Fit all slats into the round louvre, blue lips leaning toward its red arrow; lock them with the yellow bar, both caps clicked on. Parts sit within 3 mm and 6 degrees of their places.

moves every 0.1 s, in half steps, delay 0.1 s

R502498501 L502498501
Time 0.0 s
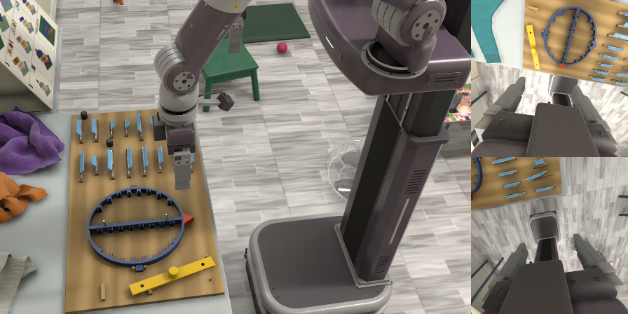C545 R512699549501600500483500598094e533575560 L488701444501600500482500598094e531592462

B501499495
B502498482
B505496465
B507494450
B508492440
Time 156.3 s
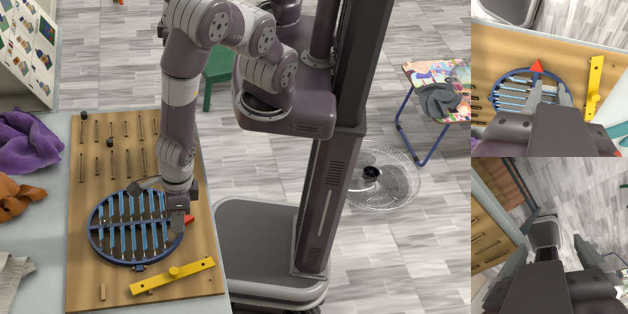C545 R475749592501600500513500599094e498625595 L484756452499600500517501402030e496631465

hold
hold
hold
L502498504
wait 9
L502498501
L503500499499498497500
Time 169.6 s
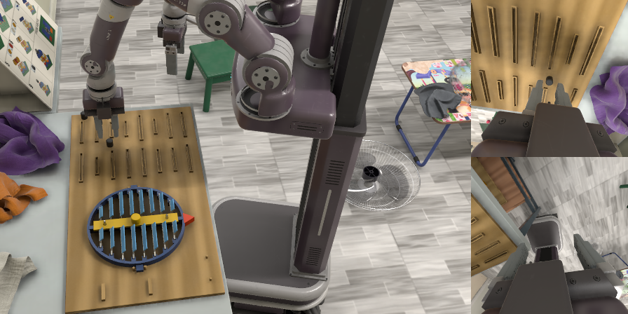C545 R475749592501600500513500599094e498625595 L436756522501600500402501482028e469638517

hold
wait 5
L503498499
hold
hold
hold
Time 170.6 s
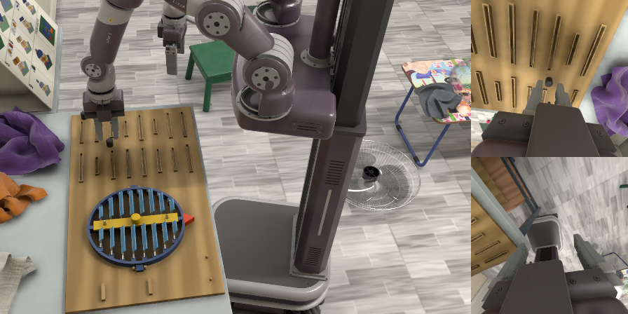C545 R475749592501600500513500599094e498625595 L436757522500600500402500482028e469638517

L502512501499498502500
L503526502
L503528502
L502520501
L502510501
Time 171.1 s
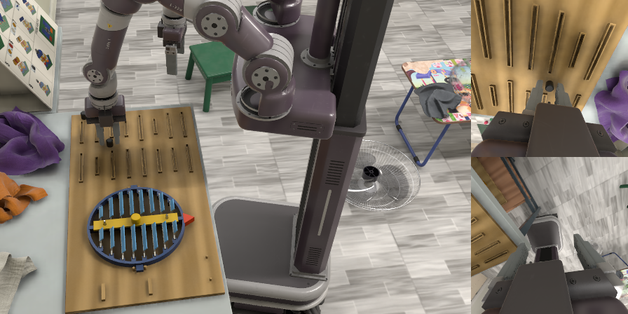C545 R475749592501600500513500599094e498625595 L436762522500600500402500482028e467642518

hold
hold
hold
L500498500500500500472
hold
L503498499
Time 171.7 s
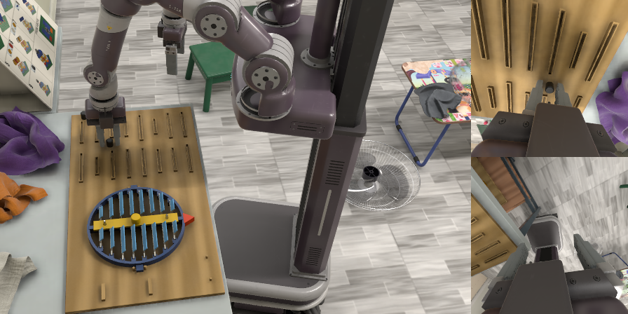C545 R475749592501600500513500599094e498625595 L436763522500600500402500482016e466643518

hold
hold
hold
L500482500
L501466498
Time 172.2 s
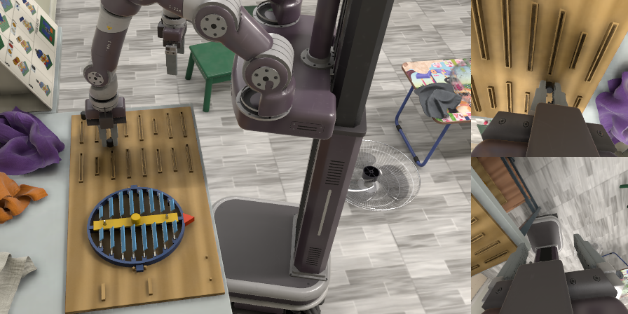C545 R475749592501600500513500599094e498625595 L436760522500600500402500482016e467641518

L504452489
L506444473
L508452438
L514470402
L516486375
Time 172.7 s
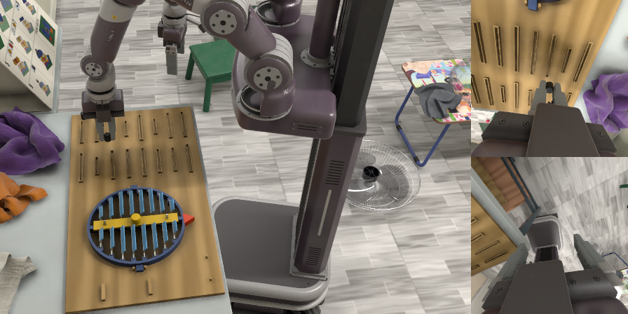C545 R475749592501600500513500599094e498625595 L438750509500600500402500482016e473632508

L519496361
L519500357
L520500360
L521500362
L517500369
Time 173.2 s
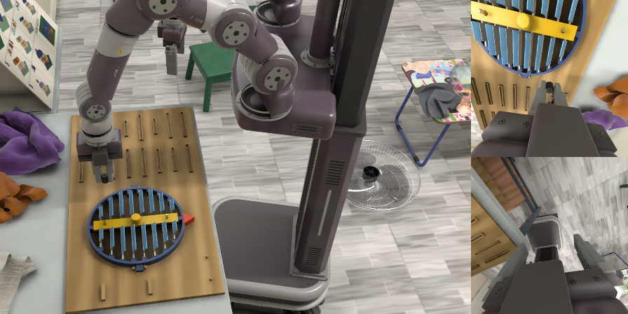C545 R475749592501600500513500599094e498625595 L442749471500600501402500482016e477633485

L515504393
L512508422
L507512456
L504510481
L503506495497500501500
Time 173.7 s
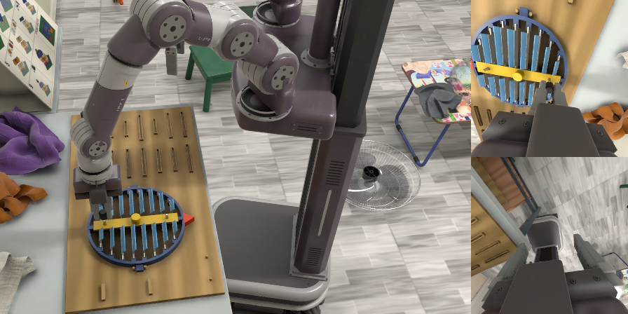C545 R475749592501600500513500599094e498625595 L444752453500600500402500482016e479638474

L500502500
hold
hold
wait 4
L502498504
hold
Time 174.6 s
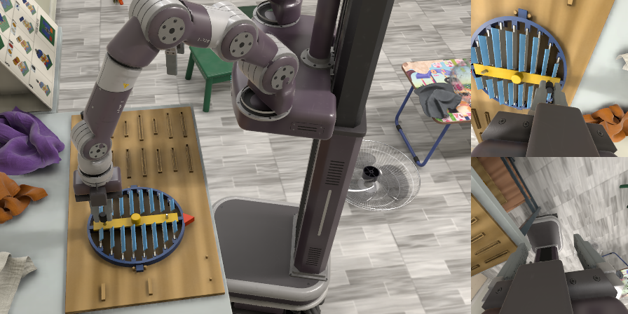C545 R475749592501600500513500599094e498625595 L444752453499600500402499482016e478638474

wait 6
L502500504
L502504504
L502506501
L502508501
L502510501
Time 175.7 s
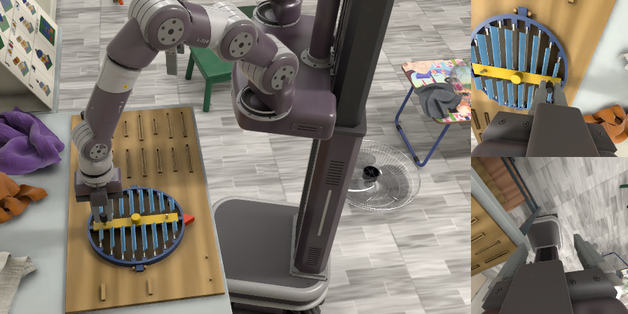C545 R475749592501600500513500599094e498625595 L444754453500600500402499482016e478639474

L502510501
L502508501
L502504501
hold
L502498504
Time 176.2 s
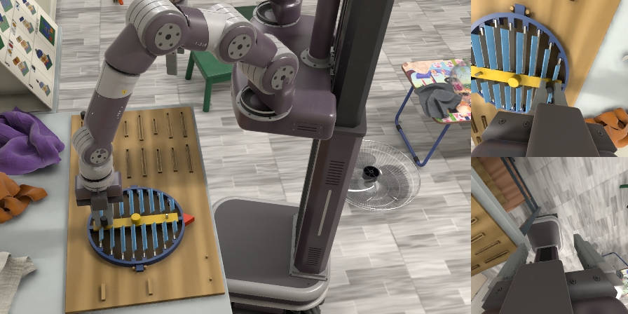C545 R475749592501600500513500599094e498625595 L444757453500600500402499482016e477641474

hold
L502498501
L502502501
L502506501
L502510501
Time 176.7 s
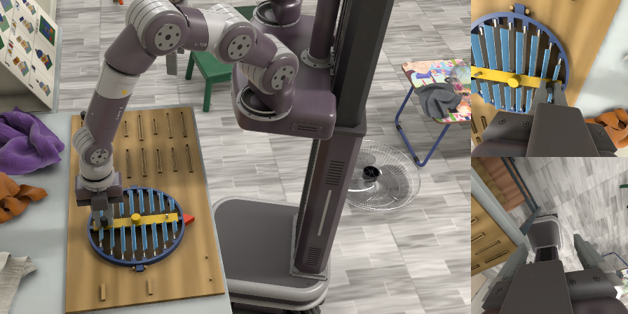C545 R475749592501600500513500599094e498625595 L444757453500600500402499482016e477641474

L502512501
L502514501
hold
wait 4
L503512502
L503506502
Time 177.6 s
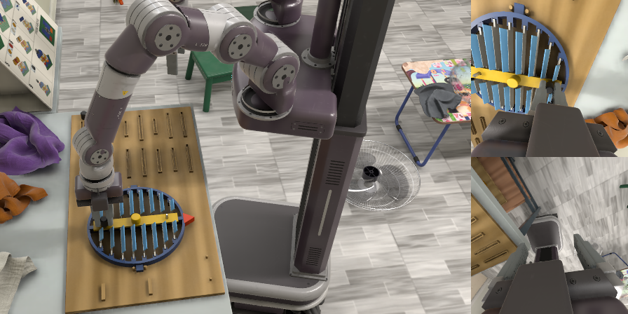C545 R475749592501600500513500599094e498626595 L444757453499600499402499482016e476642473

L503504502
L503502502
L503500502
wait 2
L503500502500500500511
hold
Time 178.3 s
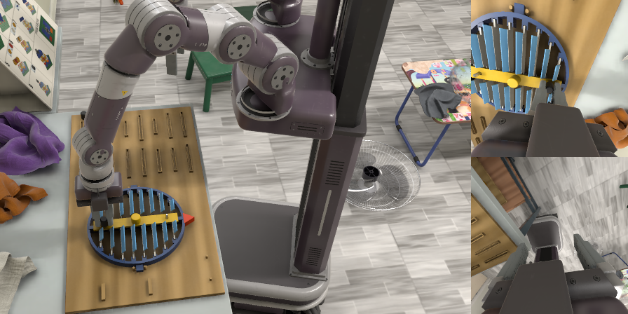C545 R475749592501600500513500599094e498625595 L444757453499600500402499482016e477641474

L502500501
hold
hold
hold
L502490504
L502482504
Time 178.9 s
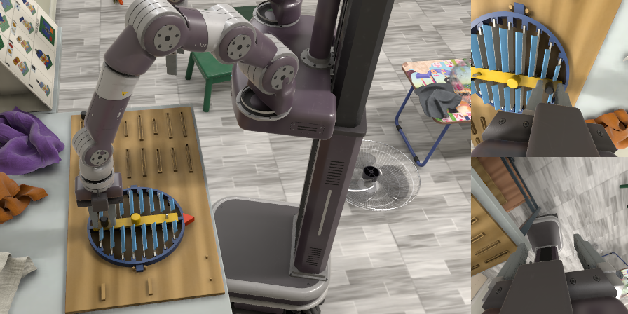C545 R475749592501600500513500599094e498625595 L444756454500600500402499482027e477641474

L502480501
L502482501
L502488501
hold
hold
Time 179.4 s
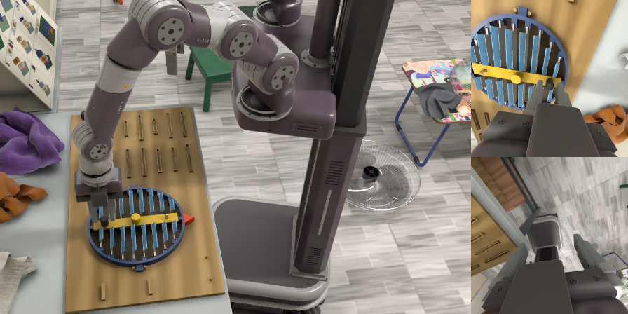C545 R475749592501600500513500599094e498625595 L444753453499600500402499482027e478639474

hold
L502498501500500500473
hold
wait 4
L503500502
L503506502
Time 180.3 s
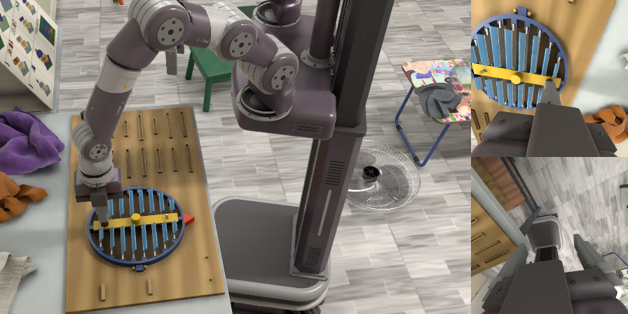C545 R475749592501600500513500599094e498625595 L444754453500600500402500482000e478639474

L502510501
L501512503
L501516503
L502522501
L502528501
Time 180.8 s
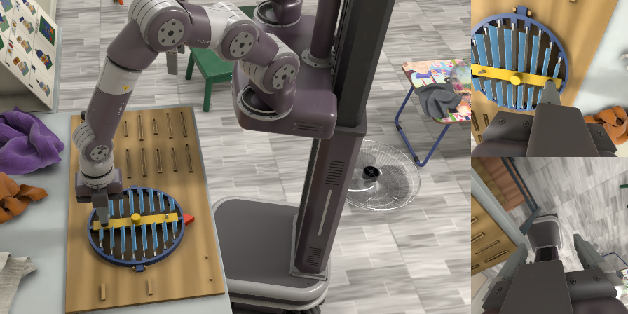C545 R475749592501600500513500599094e497625595 L444754454499600499402499481000e477640474

L502532501
hold
L500534500
L499534502
hold
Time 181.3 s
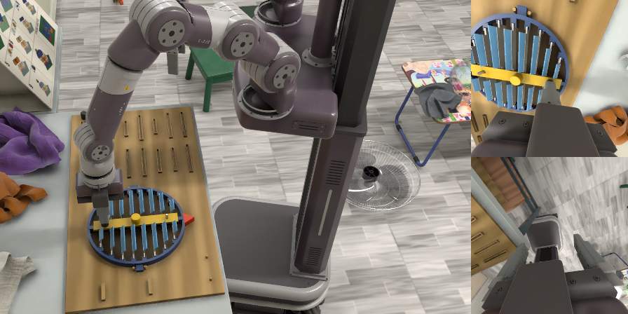C545 R476749592501600500513500599094e497626595 L444755454499600499402499481000e477640474

hold
hold
L499528502
L499518502
L499508502
L499494502
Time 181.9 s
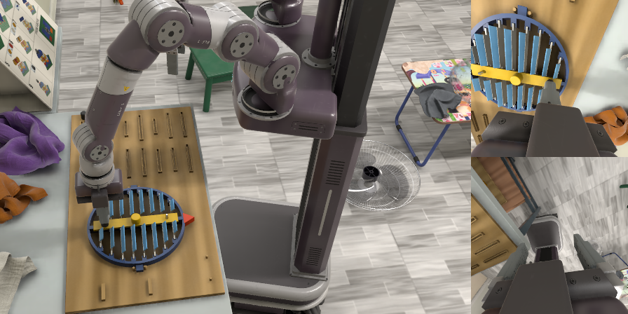C545 R475749592501600500513500599094e498626595 L444755454500600500402500481000e477640474

L499484502
L502476501
L503480502
hold
hold
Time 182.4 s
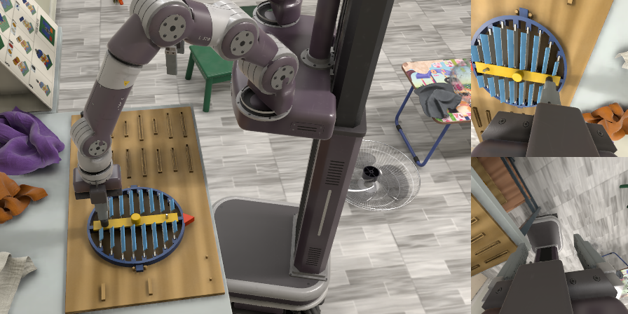C545 R475749592501600500513500599094e498625595 L444751454500600500402499482000e479637475

L502500501
hold
hold
L500496512500500500528
L495496525
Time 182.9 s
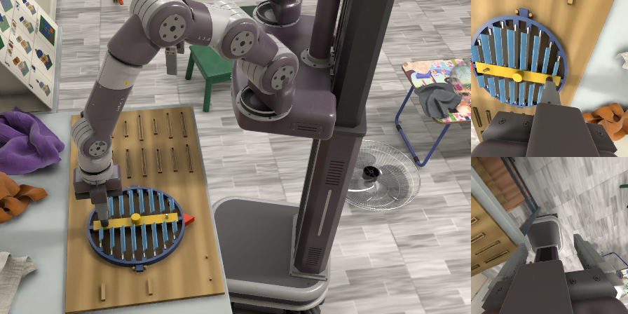C545 R475749592501600500513500599094e498625595 L444751455500600500402500481024e479637476

L484494553
L474494582
L469494604
L467494615502502501500
L466496616
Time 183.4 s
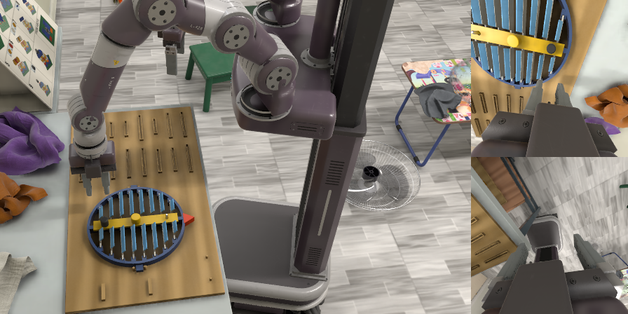C545 R475749592501600500513500599094e498625595 L437750476500600499402500482028e474635489

L466498616
L466500616
L465498618
L465498618
L466498616
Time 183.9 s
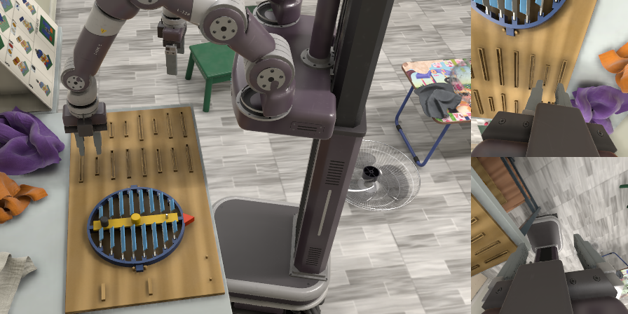C545 R475749592501600500513500599094e498625595 L427750508500600499402500482028e469637508

L463498617
L463500617
L465500614
L468500608
L475510589
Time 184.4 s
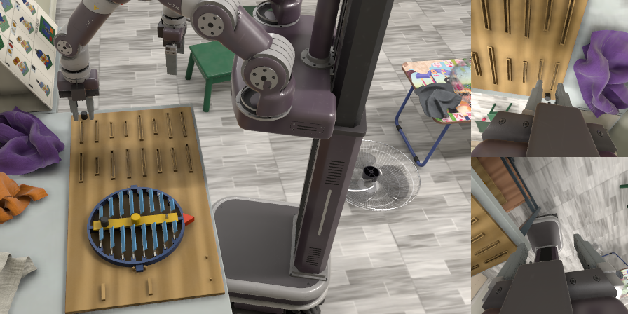C545 R475749592501600500513500599094e498625595 L418750538500600499402500482028e466645526

L481518565
L488524537
L496524516
L500518504
L502508501
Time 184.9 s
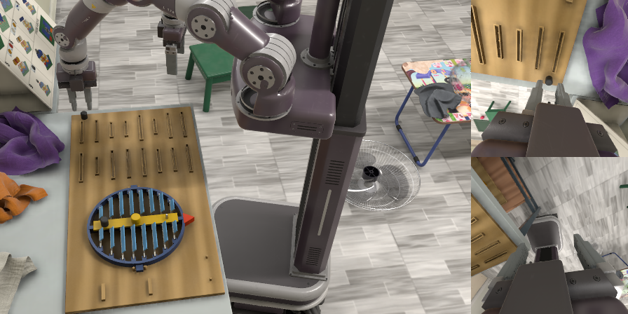C545 R475749592501600500513500599094e498625595 L415756548500600499402500482028e464652532

hold
hold
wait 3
L502500497
hold
hold
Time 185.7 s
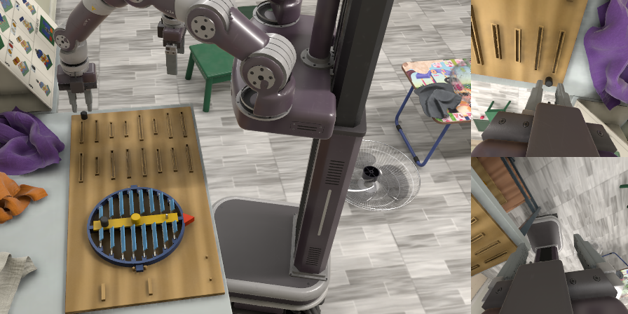C545 R475749592501600500513500599094e498625595 L415757548500600500402500482028e464652532

hold
L503510499
L504524498
L504526498501500498500
L503518499
L502510501
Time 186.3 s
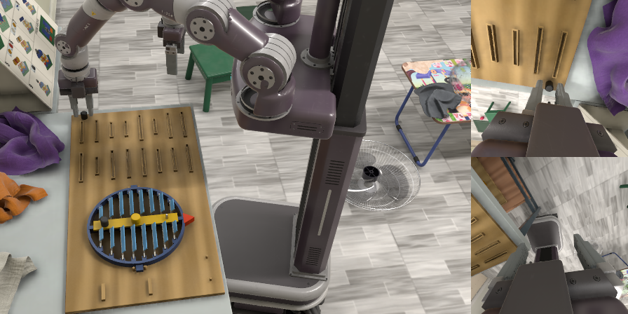C545 R475749592501600500513500599094e498625595 L415762547501600500402501482028e462656532

hold
hold
hold
L501498498502500501472
hold
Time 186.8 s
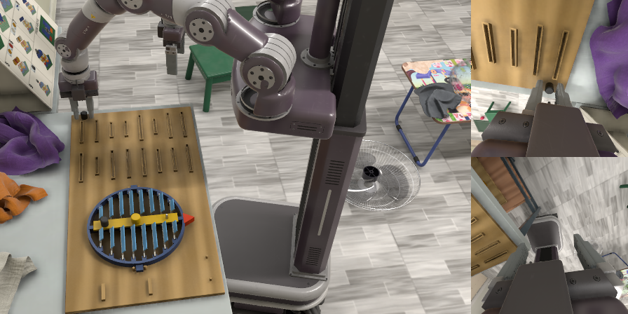C545 R475749592501600500513500599094e498625595 L415763548500600501402500482016e462656532

hold
hold
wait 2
L502482501
L503464499
L508450491
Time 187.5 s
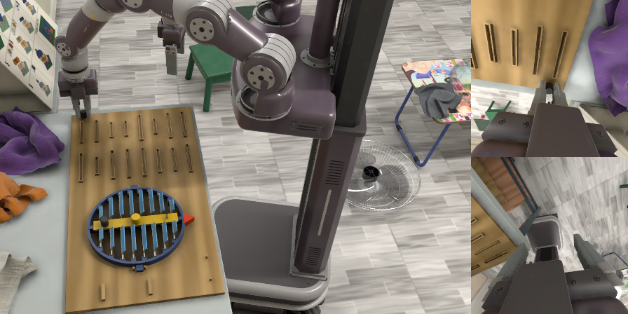C545 R475749592501600500513500599094e498625595 L416758547500600501402500482017e463653531

L517444478
L537454452498500499500
L557470424
L570484404
L578494395
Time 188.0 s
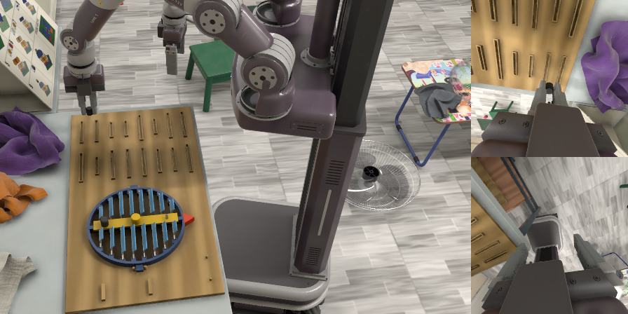C545 R475749592501600500513500599094e498625595 L428749529499600501402500483017e470638522

L582498392
L583500391
L581500390
L580500391
L582500392
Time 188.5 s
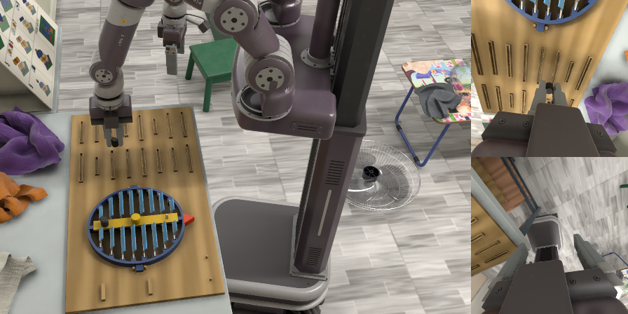C545 R475749592501600500513500599094e498625595 L447749503500600501402500483017e478629504

Re502500501 L582498392e527482428
L583498391
L580500391
L579500393
L577500401
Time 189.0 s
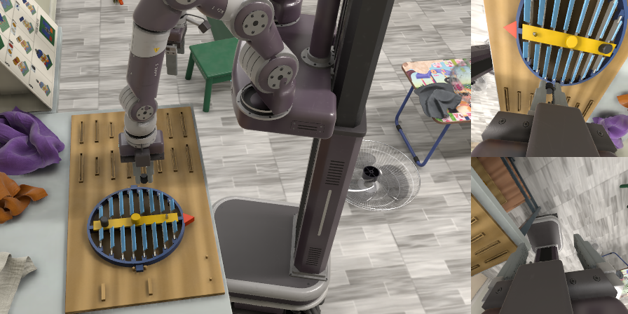C545 R475749592501600500513500599094e498626595 L470749471499600502402500482017e489626483

L563506418
L548510440497500498500
L530510464
L513510485
L505508496
